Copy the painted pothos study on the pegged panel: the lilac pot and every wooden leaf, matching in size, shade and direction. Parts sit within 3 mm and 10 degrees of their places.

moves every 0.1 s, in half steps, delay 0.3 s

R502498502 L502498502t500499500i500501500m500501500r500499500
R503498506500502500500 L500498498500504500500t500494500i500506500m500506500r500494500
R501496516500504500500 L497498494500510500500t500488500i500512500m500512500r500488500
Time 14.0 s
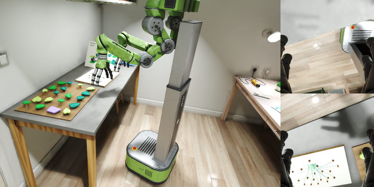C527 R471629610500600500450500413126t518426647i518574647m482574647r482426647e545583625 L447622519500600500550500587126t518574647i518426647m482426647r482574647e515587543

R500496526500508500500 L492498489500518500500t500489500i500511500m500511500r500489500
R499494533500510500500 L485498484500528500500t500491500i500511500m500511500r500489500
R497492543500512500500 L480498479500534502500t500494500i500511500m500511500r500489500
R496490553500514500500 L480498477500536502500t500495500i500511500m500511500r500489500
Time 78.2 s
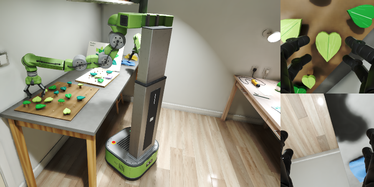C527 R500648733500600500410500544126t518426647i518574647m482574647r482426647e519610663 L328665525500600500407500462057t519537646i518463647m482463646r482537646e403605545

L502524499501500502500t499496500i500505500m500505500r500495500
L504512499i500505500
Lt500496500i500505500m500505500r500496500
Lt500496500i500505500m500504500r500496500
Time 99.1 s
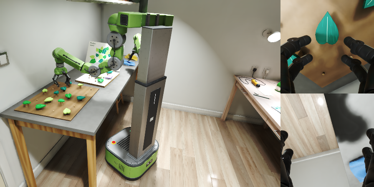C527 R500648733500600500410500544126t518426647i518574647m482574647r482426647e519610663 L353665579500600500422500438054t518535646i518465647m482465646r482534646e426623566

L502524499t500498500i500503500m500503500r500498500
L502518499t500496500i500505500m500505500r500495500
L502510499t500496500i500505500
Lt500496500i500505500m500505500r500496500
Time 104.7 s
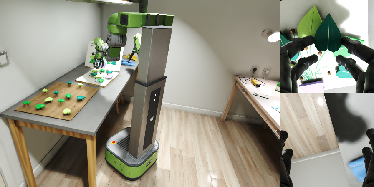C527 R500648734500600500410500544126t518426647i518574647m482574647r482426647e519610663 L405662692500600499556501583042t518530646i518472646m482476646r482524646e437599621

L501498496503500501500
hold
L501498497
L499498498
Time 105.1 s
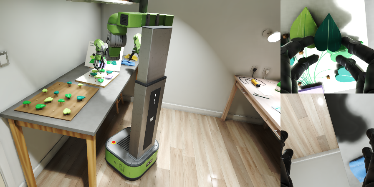C527 R500648734500600500410500544126t518426647i518574647m482574647r482426647e519610663 L406665693500600500558500582042t518530646i518472646m482476646r482524646e437600622

L499502496
L498506494499498503500
L498508494
L501508496
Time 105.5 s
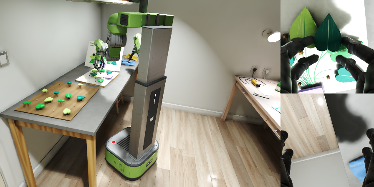C527 R500648734500600500410500544126t518426647i518574647m482574647r482426647e519610663 L406665693500600500558500582042t518530646i518472646m482476646r482524646e437600621

L501508497
L501508497
L501510497
L501510496
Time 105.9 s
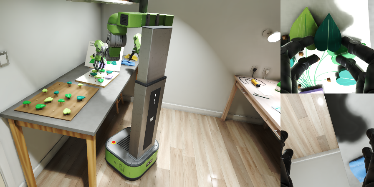C527 R500648734500600500410500544126t518426647i518574647m482574647r482426647e519610663 L406667692499600499557501582042t518530646i518472646m482476646r482524646e437601621

L501506496
hold
hold
L499502496t500497500i500503500
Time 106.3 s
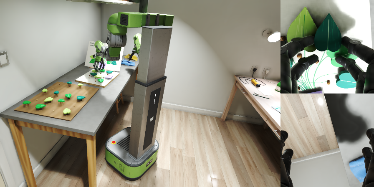C527 R500648733500600500410500544126t518426647i518574647m482574647r482426647e519610663 L406668692499600500557501582042t518530646i518472646m482476646r482523645e437602621

L501500496t500499500i500501500
Lt500501500i500499500m500499500
L501500496m500498500r500501500
Lt500502500i500498500m500497500r500503500
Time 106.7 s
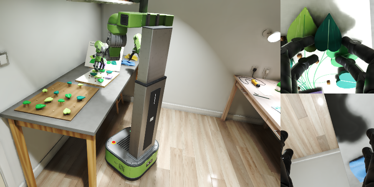C527 R500648734500600500410500544126t518426647i518574647m482574647r482426647e519610663 L406668692499600500557501582043t518530647i518472646m482476646r482523645e437602622

L501496496t500502500i500497500m500497500r500504500
L501490497t500503500i500495500m500497500r500505500
L499482496t500502500i500496500r500503500
L494476481500498500500t500502500i500496501m500493501r500507501
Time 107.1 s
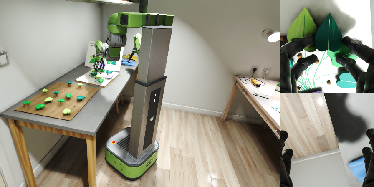C527 R500648734500600500410500544126t518426647i518574647m482574647r482426647e519610663 L406668692499600499557501582046t518533647i518470646m482474646r482525645e437602621

L488476460500494500500t500501500i500498500r500507501
L480482431500490500500m500494501
L471490404500486500500i500499500m500497500
L467498391499484498500
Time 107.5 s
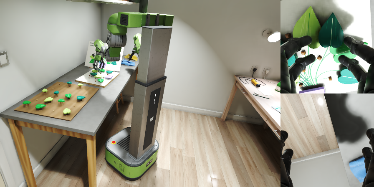C527 R500648734500600499410500544126t518426647i518574647m482574647r482426647e519610663 L404664689499600500556501583053t518535647i518466647m482468646r482532646e437603618

L464500390499482498500
L464500390497482499500
L465500391497484499500
L467502391497484499500
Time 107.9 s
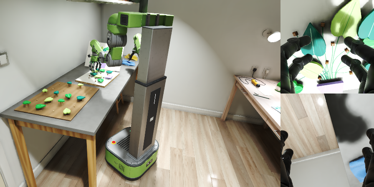C527 R500648733500600500410500544126t518426647i518574647m482574647r482426647e519610663 L398663668499600501546500589054t518535647i518465647m482465646r482534646e438610602

L466502389497482499500
L464500388498482501500
L464500390498484501500
L466502389497484499500
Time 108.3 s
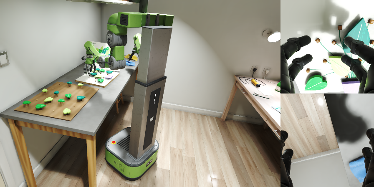C527 R500648734500600499410500544126t518426647i518574647m482574647r482426647e519610663 L391663645499600501535499594054t518535647i518465647m482465646r482534646e441614587

L466502389497482499500
L464500390497482499500
L465500391498484501500
L467500391498484501500
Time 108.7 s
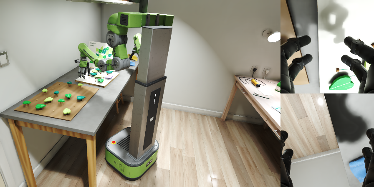C527 R500648733500600500410500544126t518426647i518574647m482574647r482426647e519610663 L383663622499600501523499597054t518535647i518465647m482465646r482534646e444615575

L466500389498482501500
L466500389497482499500
L466500389497484499500
L466500389498484501500
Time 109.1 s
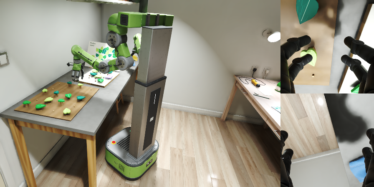C527 R500648733500600500410500544126t518426647i518574647m482574647r482426647e519610663 L376663599499600501510499599054t518535647i518465647m482465646r482534646e446615568

L469502390498484501500
L469502390498484501500
L469500390498482501500
L468500388498482501500
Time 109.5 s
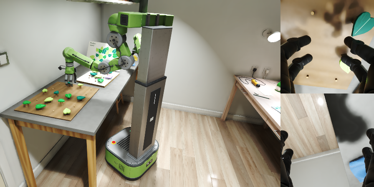C527 R500648733500600500410500544126t518426647i518574647m482574647r482426647e519610663 L369663576500600501498499600054t518535647i518465647m482465646r482534646e444615563

L466498389498484501500
L467498391498484501500
L469500392498484501500
L469500390498484501500
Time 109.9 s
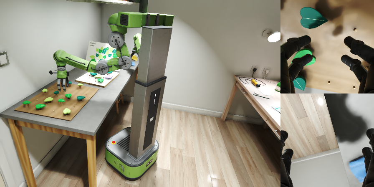C527 R500648733500600500410500544126t518426647i518574647m482574647r482426647e519610663 L362663553500600501486499599054t518535647i518465647m482465646r482534646e438613558

L469498390498482501500
L469498390498482501500
L469498392499484503500
L472500400499486503500
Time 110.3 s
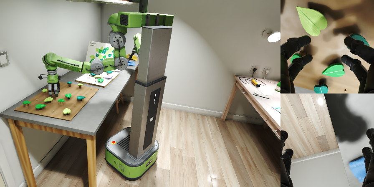C527 R500648733500600500410500544126t518426647i518574647m482574647r482426647e519610663 L355663530501600501474499597054t518535647i518465647m482465646r482534646e429611550

L475504409498486501500i500501500
L482506434498490501500t500496499i500506499m500506499r500495499
L489508462499494503500t500498500i500501500m500501500r500499500
L497506484t500496500i500505500m500505500r500495500
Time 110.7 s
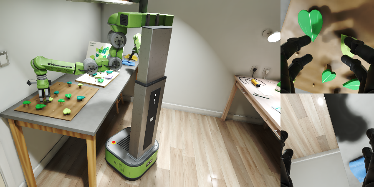C527 R500648733500600500410500544126t518426647i518574647m482574647r482426647e519610663 L349664509501600501463499593054t518535647i518465647m482465646r482534646e419607540

Lt500501501i500498501m500498501r500502501
Li500498500
L503498501498500501500t500502500m500498500
Li500499500
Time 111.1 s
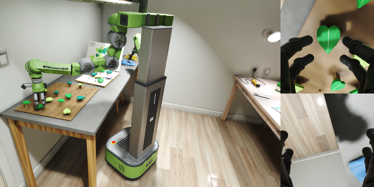C527 R500648733500600500410500544126t518426647i518574647m482574647r482426647e519610663 L348665504500600501461499592047t518532646i518469647m482469646r482531646e417607537

hold
L501508502
L499520503500498500500
L501524502
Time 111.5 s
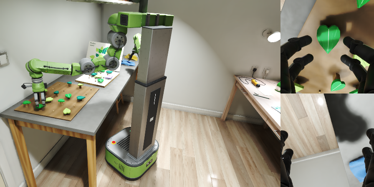C527 R500648733500600500410500544126t518426647i518574647m482574647r482426647e519610663 L348665504500600500461500592051t518534647i518466647m482467647r482534647e417607537

L501522502t500497500i500503500m500503500r500497500
L503516501t500495500i500505500m500505500r500495500
L502508499t500495500i500505500r500495500
L502504499t500499500i500502500m500502500r500498500
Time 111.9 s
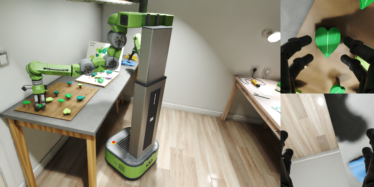C527 R500648733500600500410500544126t518426647i518574647m482574647r482426647e519610663 L347670504500600500460500592050t518533647i518467647m482467647r482533647e417609537

Lt500496499i500506499m500505499r500495499
L503498501
Li500506499m500505499r500495499
L502496499t500496500
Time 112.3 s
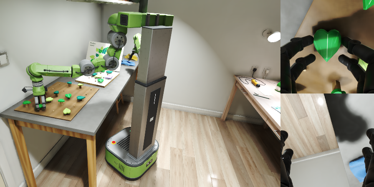C527 R500648733500600500410500544126t518426647i518574647m482574647r482426647e519610663 L347672504500600500460500592043t518530647i518470647m482472646r482528647e417610537

L502490499
L503480501t500496499
L504460507
L506444517500498500500
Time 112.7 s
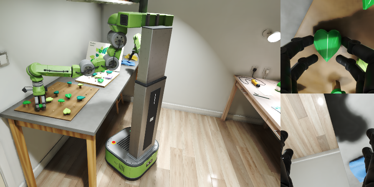C527 R500648733500600500410500544126t518426647i518574647m482574647r482426647e519610663 L347671504500600500460500592042t518529647i518471647m482476645r482524646e417610537

L512444542500494500500
L518454572500490500500
L526472595500488500500
L527488605501486497500
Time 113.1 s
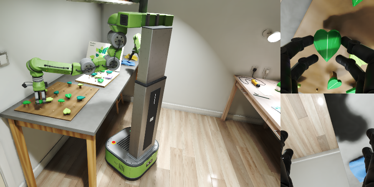C527 R500648733500600500410500544126t518426647i518574647m482574647r482426647e519610663 L348662508499600500458500591042t518529646i518471647m482476645r482524646e419607540

L528498607501486497500
L529500609501486497500
L531500608502486499500
L531500608502484499500
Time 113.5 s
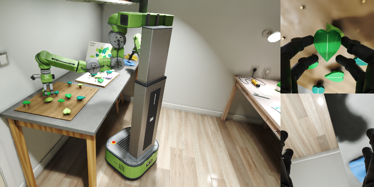C527 R500648733500600500410500544126t518426647i518574647m482574647r482426647e519610663 L353658530499600499450500586042t518529646i518471647m482476645r482524646e426610550

L532500607502484499500
L534500607501486497500
L534500607501486497500
L536500604502486499500
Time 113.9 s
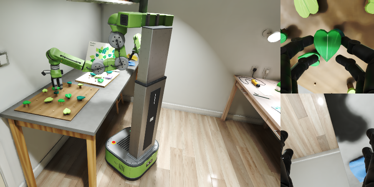C527 R500648733500600500410500544126t518426647i518574647m482574647r482426647e519610663 L359658552499600499440500580042t518529646i518471647m482476645r482524646e434613558

L538500603502486499500
L539500603502486499500
L541500602502486499500
L545500601502484499500
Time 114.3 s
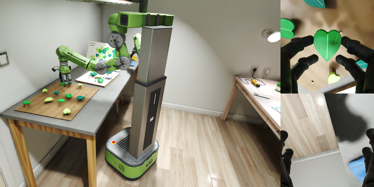C527 R500648733500600500410500544126t518426647i518574647m482574647r482426647e519610663 L366658575499600499433500574042t518529646i518471647m482476645r482524646e440616564

L547500600502486499500
L548500598502486499500
L550500597502486499500
L554500596502486499500
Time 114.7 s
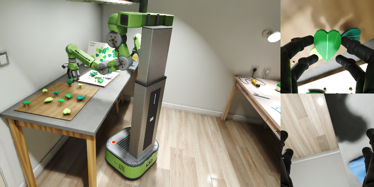C527 R500648733500600500410500544126t518426647i518574647m482574647r482426647e519610663 L375658597499600499425500566042t518529646i518471647m482476645r482524646e444618568

L556498595502486499500
L557498593504486499500
L559500592504486499500
L561498591502486499500
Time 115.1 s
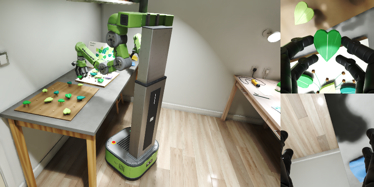C527 R500648733500600500410500544126t518426647i518574647m482574647r482426647e519610663 L386658618499600499418500558042t518529646i518471647m482476645r482524646e445619574

L562498589502486499500
L564498588502486499500
L566498587502486499500
L565498585502486499500
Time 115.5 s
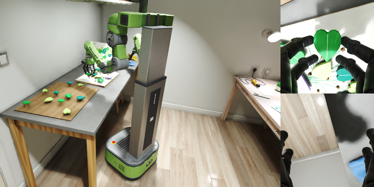C527 R500648733500600500410500544126t518426647i518574647m482574647r482426647e519610663 L399658638499600499413500549042t518529646i518471647m482476645r482524646e446621582

L565500585501486497500
L568498587502484499500
L567498585502484499500
L566500583502486499500
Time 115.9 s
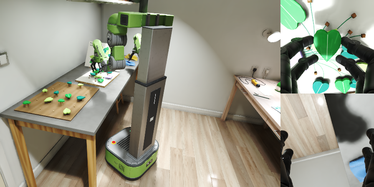C527 R500648734500600500410500544126t518426647i518574647m482574647r482426647e519610663 L413658657500600499408500539042t518529646i518471647m482476645r482524646e447621593

L562512576504488499500
L553522562504490499500
L534528537502494499500
L513524514
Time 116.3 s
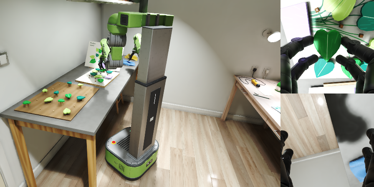C527 R500648734500600500410500544126t518426647i518574647m482574647r482426647e519610663 L427659675500600499404500529042t518529646i518471647m482476645r482524646e449620605

L503516501
hold
hold
L499498496502498499500
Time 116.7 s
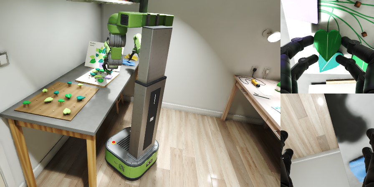C527 R500648734500600500410500544126t518426647i518574647m482574647r482426647e519610663 L432664680500600499404500527042t518529646i518471647m482476645r482524646e451622609

hold
hold
hold
hold
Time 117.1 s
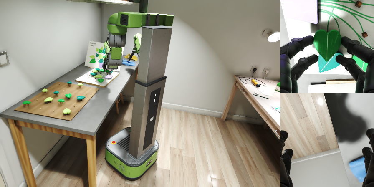C527 R500648734500600500410500544126t518426647i518574647m482574647r482426647e519610663 L431665680500600500403500526042t518529646i518471647m482476645r482524646e451622608

hold
L499496496
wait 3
L501504496
L501508496503500501500
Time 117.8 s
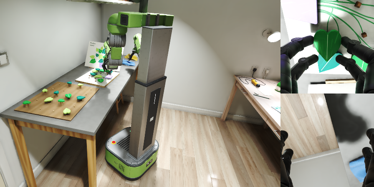C527 R500648734500600500410500544126t518426647i518574647m482574647r482426647e519610663 L431664680500600500403500526042t518529646i518471647m482476645r482524646e450622608

L501510496
L501508497
L499508498
L499508498
L499510498
